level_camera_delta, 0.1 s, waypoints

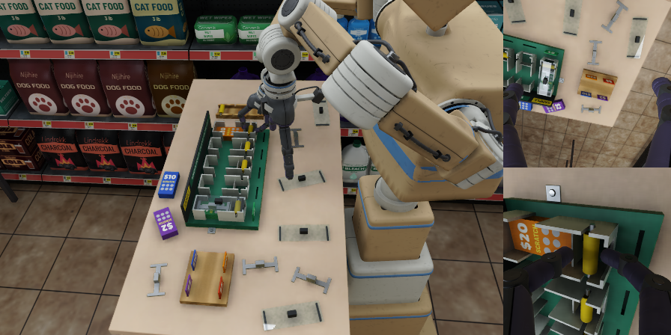R -63 989 1131, -37 93 5, 92 37 -10, 27, tips 0 -22 146, 0 21 147. L 23 640 663, 0 100 0, 19 0 -98, 126, tips 0 75 146, 0 -74 147. Base. Camera 1051, -4 72 69, 100 6 0

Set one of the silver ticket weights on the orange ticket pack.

R520470500499499500498t500500500i500499500 L501500500 B500500500
